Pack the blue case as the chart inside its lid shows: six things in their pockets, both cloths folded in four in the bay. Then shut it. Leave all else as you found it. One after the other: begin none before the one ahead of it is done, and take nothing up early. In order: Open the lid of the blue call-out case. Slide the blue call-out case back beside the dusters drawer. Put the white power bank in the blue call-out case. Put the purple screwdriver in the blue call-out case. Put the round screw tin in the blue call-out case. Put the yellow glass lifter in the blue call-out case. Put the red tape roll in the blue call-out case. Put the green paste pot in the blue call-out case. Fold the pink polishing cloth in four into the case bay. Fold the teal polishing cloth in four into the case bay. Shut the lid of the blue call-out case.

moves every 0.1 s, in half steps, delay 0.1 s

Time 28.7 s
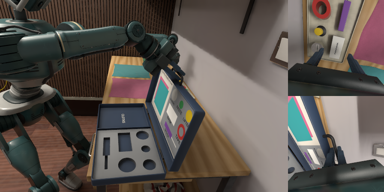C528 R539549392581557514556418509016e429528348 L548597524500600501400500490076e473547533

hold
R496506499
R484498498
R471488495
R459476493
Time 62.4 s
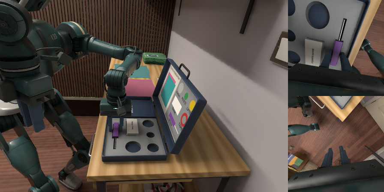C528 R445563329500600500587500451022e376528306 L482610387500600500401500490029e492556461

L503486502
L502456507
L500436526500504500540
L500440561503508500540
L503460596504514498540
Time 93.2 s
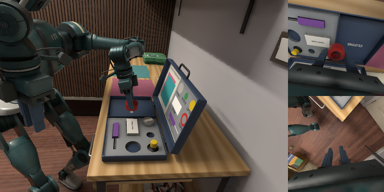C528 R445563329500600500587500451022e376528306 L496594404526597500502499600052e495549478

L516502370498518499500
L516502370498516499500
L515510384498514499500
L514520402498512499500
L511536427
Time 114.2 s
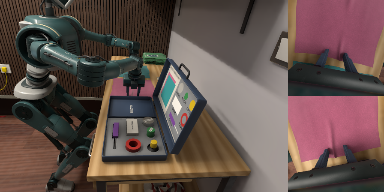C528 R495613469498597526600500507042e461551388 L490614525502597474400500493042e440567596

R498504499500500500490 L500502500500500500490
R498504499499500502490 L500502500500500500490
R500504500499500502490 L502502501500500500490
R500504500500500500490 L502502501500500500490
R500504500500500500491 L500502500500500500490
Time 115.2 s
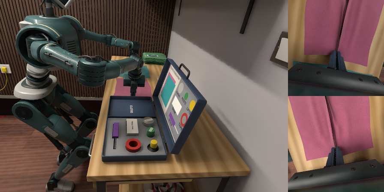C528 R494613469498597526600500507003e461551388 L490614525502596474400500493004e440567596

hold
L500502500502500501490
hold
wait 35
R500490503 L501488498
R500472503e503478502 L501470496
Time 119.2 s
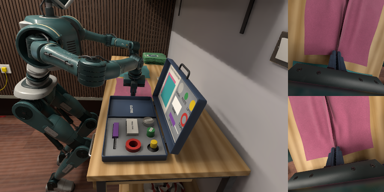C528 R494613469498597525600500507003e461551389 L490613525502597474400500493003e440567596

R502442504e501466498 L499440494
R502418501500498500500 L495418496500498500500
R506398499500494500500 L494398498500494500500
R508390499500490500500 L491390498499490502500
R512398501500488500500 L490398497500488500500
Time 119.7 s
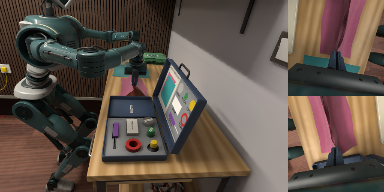C528 R496591470497597526599500511003e461541389 L489591524503597474401500488003e443557596

R518422506500482500500 L486422499500484500500
R543448529501466498500 L482448514500468497500
R568472556502452494500 L481472531502452494500
R581486579505444491500 L483486538503444492500
R583492588506442489500 L487492536505442491500
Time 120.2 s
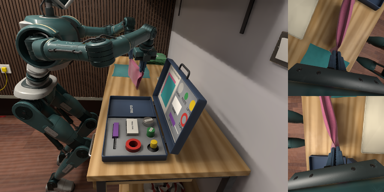C528 R508578480492596525590496543003e469537405 L485578529515597479410504457003e439551601

R582494590509444489500 L490492533506444489500
R575498589510448487500 L492494529509448489500
R566500585511452486500 L496496525511452489500
R542506553513468487500 L495506509511466489500
R510516510513486487500 L489516491511486489500
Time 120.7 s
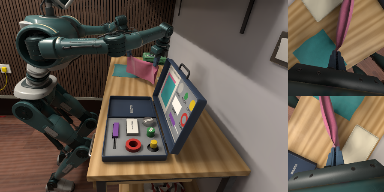C528 R525577501490595529563483576003e474537436 L483577536531595496437518424003e437548603

R487530477513498487500 L480528474513496490500
R474540465513502487500 L472538465515500491500
R468544460514502488500 L467544458513500490500e529504469
R465542454513500490500 L465542454513500490500e534488463
R458544449513500490500e470528400 L460542451513500490500e541478451
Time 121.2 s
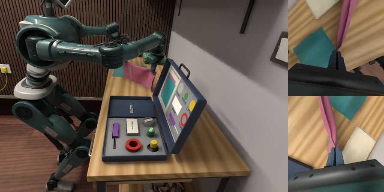C528 R519587492500591540559468574003e472546411 L476587526540591508441533426003e444548596

R455548447514500488500 L457548445513500490500e547470438
R455560447513500490500 L455560444513500490500e550472420
R455576447512498491500 L455576444512500491500e549490412
R463580453512500491500 L460580453511500493500e542504408
R470570464512500491500 L468572462511500493500e534508415
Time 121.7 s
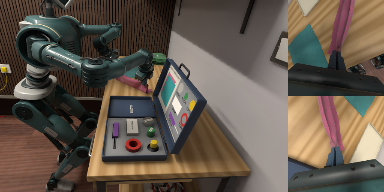C528 R508604478508586551556454569003e460556388 L465604513548586519444546431003e456544575

R480546480 L482546478507500495500e520498439
L492522491502500497500e508498473
R500504500500500500500
R500500500
hold
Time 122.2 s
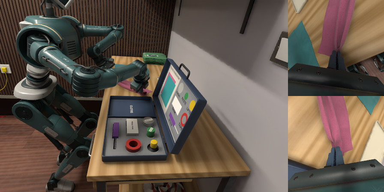C528 R505610476510584554555450567003e457558384 L463610510551584521446550433003e459544567

hold
R500500500500500500520 L500500500500500500519
hold
hold
hold
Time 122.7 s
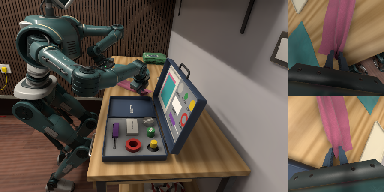C528 R505610476510584554555450567023e457558384 L463610510551584521446550433022e459544567

R500496500499500502500 L500494500499500502500
R498480499493502505500 L502478501493502505500
R498462496487504510500 L503462505487504510500
R497450495482506514500 L505450507483508515500
R492448494480512520507 L511450509480514520508
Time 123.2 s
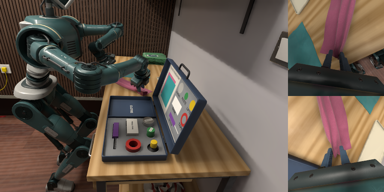C528 R505603475506588547559459570023e459554387 L463603511545588513441541431022e456541575

R482460491481524524500 L523460516477526520500
R469472491483538528517 L540472521474540517521e432498612
R458480495489548530500 L554480519475554516500e429498600
R450482502496556530511 L563482517474564513511
R448488508502564527500 L568484510476570514500
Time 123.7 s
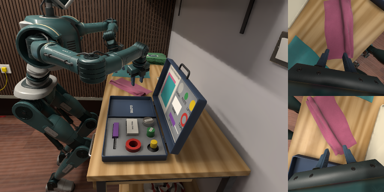C528 R498595473498593536584482551047e461548389 L472596515530594482416517449048e443539596

R451492517505570522500e488490480 L570488505480572512500
R457500525508572516500e490492484 L565498495485574509500
R461506530509570512500e493494492 L558508487489574507500
R467514538509572507500 L550516481491574505500
R477520543510574503500 L546520478492572504500
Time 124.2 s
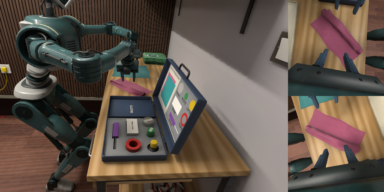C528 R486595479507591541600497492050e459546385 L489595514499591459400503509050e442545598

R483524545509570502500 L537526476495568503500
R491522541507562501500 L529524477496562505500
R495518532506550499500 L518520481498550503500
R500514523504534498500 L511516489499534502500
R501508511503518500500 L505508494500518500500
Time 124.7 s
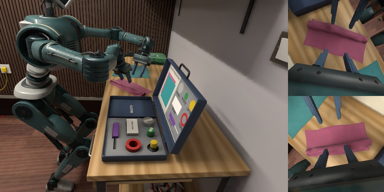C528 R482601490529588537580500440050e464549394 L497601508471588463421500561050e455552577

hold
hold
hold
R494522498 L492524494
R490544497500502500500 L484544485
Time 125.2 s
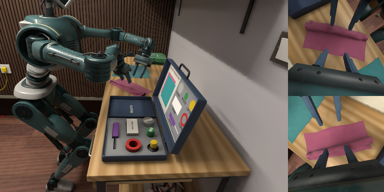C528 R482602490529588537578500437050e465550394 L496603508470588464422500563050e455553576

R490552497 L484552485500502500500
R494542498500502500500e499518502 L490540490
R497534498e500508503 L494534495
R498526499e500508503 L497528498
R500516500e499512502 L500518500
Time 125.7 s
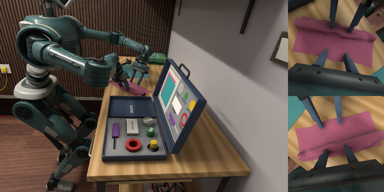C528 R481613489530588537577500436050e464555395 L494613505470588464423500564050e455558576

R498508499e499508502
R498508499499500502490e500504503 L500506500500500500490
R498508499499500502490 L500506500500500500490
R500508500499500502490 L502506501500500500490
R501508498499500502490 L502506501500500500490
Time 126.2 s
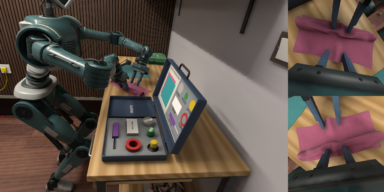C528 R481613490530588537577500436037e464556394 L493613505470588464423500564037e455559576

R501508498499500502490 L502506501500500500490
R501508498497500500490 L500506500500500500490
R501508498497500500490 L500506500501500498490
R500508497499500502490 L502506501501500498490
R500508497499500502490 L502506501500500500491
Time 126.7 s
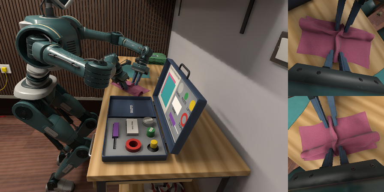C528 R481613490530588537577500437013e464556394 L493613505470588464423500564013e455558576

R500508497499500502494 L502506501500500500494
R500508500499500502495 L502506501500500500494
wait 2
R498508499
hold
R498508499499500502490
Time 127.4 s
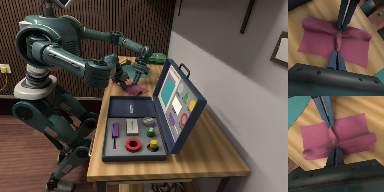C528 R481613489530588537577500436004e464556394 L493613505470588464423500564004e455559576

hold
hold
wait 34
R500492500 L500490500
R500472500 L500470500
R500438503 L500436500500498500500
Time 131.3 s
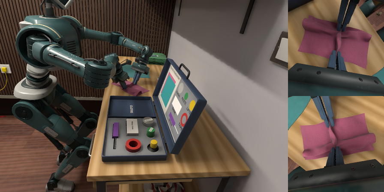C528 R481611489530588536577500436003e464554394 L493611505470588464423500564004e455557576

R500412500500498500500 L499410502500496500500
R501390498500494500500e499436494 L499388502500494500500e499472507
R502378497500492500500 L498378503500494500500
R501386498500492500500e497460498 L496388502500492500500e498426506
R505406494499488502500e492456494 L497406498502488501500
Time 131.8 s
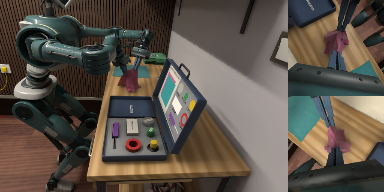C528 R481583489528588538580500440003e464541393 L493583505472588462420501560004e455545578

R515436471499478502500 L503434480502478501500
R530454442500468500500 L509454453499468502500
R544472405502456501500 L516470418499456502500
R557476379500448500500 L524474392500448500500
R563482369500446500500 L530480378500448500500
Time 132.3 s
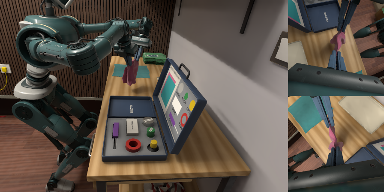C528 R490570471515588545595500468003e453540379 L496571490485588456405500531004e457535571

R563488371500450500500 L534488376500452500500
R563496379500458500500 L537494382498462499500
R559500383498468499500 L539500386498470499500
R557504392498474496500 L543504391498474496500
R556506399499478494500e500498500 L543506394499478494500
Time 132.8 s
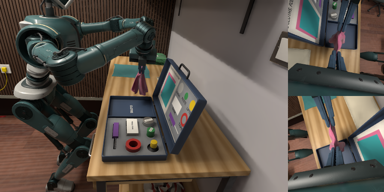C528 R507569439500588548600499501003e447544373 L506569459501588453400501499004e460532545

R548506416498482493500e505494504 L538506413501484493500
R538508439499488492500 L531510438501488493500
R526518467499494492500 L523518467499492492500
R516528487499498492500 L517528485500498490500
R508536496500500490500 L509536495500500490500
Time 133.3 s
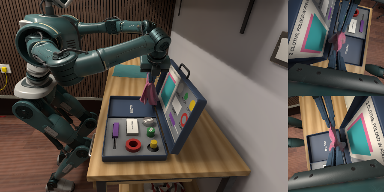C528 R516572425501588548599493511003e447544373 L513572445511588454401507489004e458532527

R503540500501500488500 L504540498501500488500
R493536499500500487500 L494536501501500486500
R483530499501500486500 L481530498501500486500
R470526496502500484500 L468524498501498486500
R458528495502500484500 L458524495502500484500
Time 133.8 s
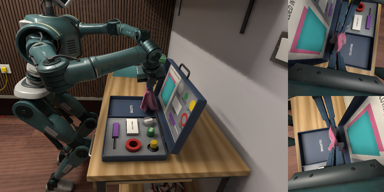C528 R513581425512587549598481510003e439548367 L510581444522587455402519489004e460534534

R450530496502500484500 L449530493502500484500
R444536494501500486500 L444538494501500486500
R439544493501500486500 L438544495501500486500
R437552493501500486500 L434552494501500486500
R434566494501500486500 L432566492503500487500
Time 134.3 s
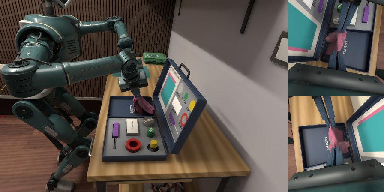C528 R498592423524583550594467510003e419548358 L495592443534583456406533490004e460530538

R437576493501498488500e427494483 L435576492501500488500
R445576495501498488500e442496490 L447576494500500490500e499516476
R458566495500500490500 L458566495500500490500
R477538497501500493500 L477538497501500493500
hold
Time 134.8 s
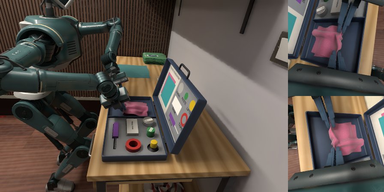C528 R485608422532580550590458510003e406546355 L483608441542580457410542490004e459532534

L500502500
R500502500
R500502500500500500517 L500500500500500500516
hold
hold
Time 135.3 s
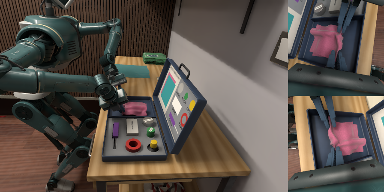C528 R485609422532580551590458510012e405546355 L483609441542580457410542490018e460533533

hold
R500498500500500503500
R494496501499500512500 L496498499500500510500
R488494499497500523500 L488496499499500524500
R484494498498500529500 L486494499496500530500
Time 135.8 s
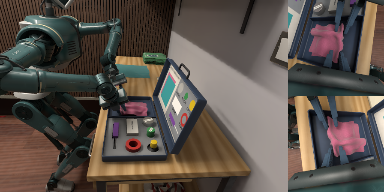C528 R484608422525583550593465510020e407546355 L482609441536583457407535490020e460533534

R484496498496500530500 L483496499496500530500
R483498499496500530500 L483498499496500530500
R483500499496500530500 L483500499496500530500
R484502498498500529500 L486502499498500529500
R487498497497500526500 L488498499497500526500
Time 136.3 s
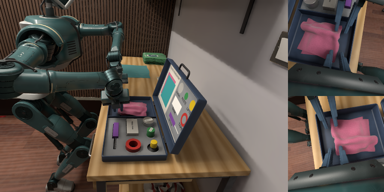C528 R479608421502588547599492511020e414549357 L477608441512588454401508489020e461539538

R492476491 L489476504
R496450482 L491450511500500503500
R496432476501500496500 L492430519501502496500
R499430479501500493506 L494430531501500493506
R500448500498500493500 L497446549502500494500e493452545
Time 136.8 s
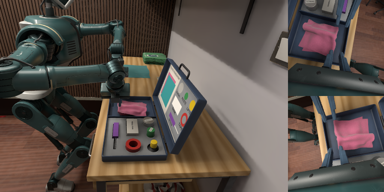C528 R478595417499588547599496511024e412547356 L475596445509588454401504489020e461533544

R503470525495500496508 L499470566505500497512
R509486560494502498500 L505484593507502498500
R512488588492502497506e564508515 L508488619507502498506
R512488617492502497500e589508527 L512490647507500498500
R514490634495502496506e606504540 L514492664508500499506
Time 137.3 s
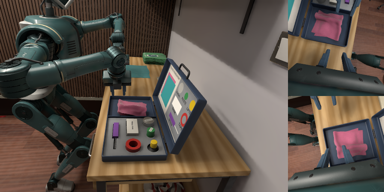C528 R480590434502591542599493510038e424548360 L476590472511590458401508490038e456526567

R516492645495502496500e621504560 L515494675508500499500
R515492655492502497507e632506581 L516494683508500499507
R514492656494502498500e629504602 L514496682508500499500
R514496656495502496506e618498616 L513496681508500499506
R513498645495502496500e598492621 L510500671508500499500
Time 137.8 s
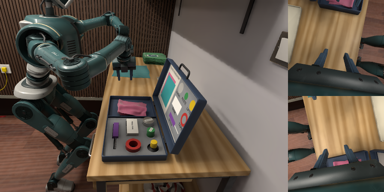C528 R484588474505593537599491509057e457549383 L479588518513592464401510490057e435529603

R510498633495502496500 L511502661508500499500
R509502624496500499500 L509504650507500501500
R507510620496500502500 L506510647506500505500
R507516620496500505500 L506518650505500507500
R507524623496502505500 L505526652505500507500
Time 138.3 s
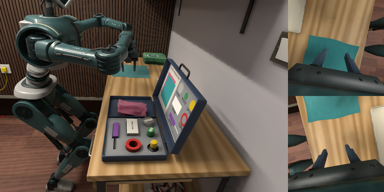C528 R485589508504594532599492509057e473547416 L481590558511594468401508491057e413537618

R506530622495502506500 L502532649507500508500
R506532619495500506500 L503532645508500506500e462512513
R505532603496500505500 L502530626506500505500e477506507
R505530588496500505500 L501528608505500507500
R505522565496500505500 L502522581505498507500
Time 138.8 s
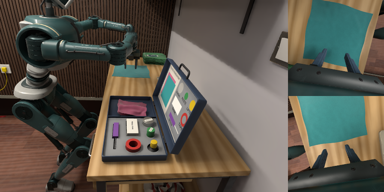C528 R486597537500596528600497509057e473550448 L481597592505596471400503492057e404540621

R503516541496500505500 L502516552506498505500
R504510518 L503508525505500504500
L501502508
hold
R500500500
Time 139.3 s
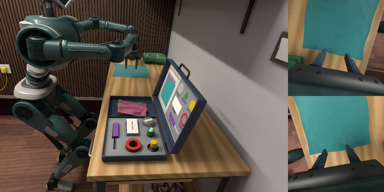C528 R486599543498597526600499509057e471550455 L481599600502596474400500491057e405541621

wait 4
R501500498
hold
R501500498
hold
hold
R502528501499502502500 L504528498
R503554500 L507556498500502500500
R502562501500502500500 L507564498
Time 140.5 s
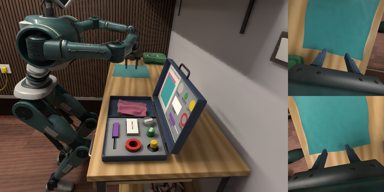C528 R486603543498597525600500509057e471553455 L481603599502597474400500491057e406542621

R502550501 L506550499
R500538500 L503536500
R500528500 L500528500
R500514500 L500516500
hold
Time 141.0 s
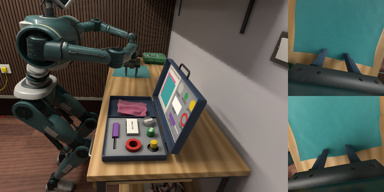C528 R487613543498597526600500508057e471557455 L482614599502597474400500492057e408545620

hold
R500506500499500502490 L500502500500500500490
R500506500499500502490 L500502500500500500490
R500506500500500500490 L500502500500502500490
R500506500500500500490 L500502500500502500490
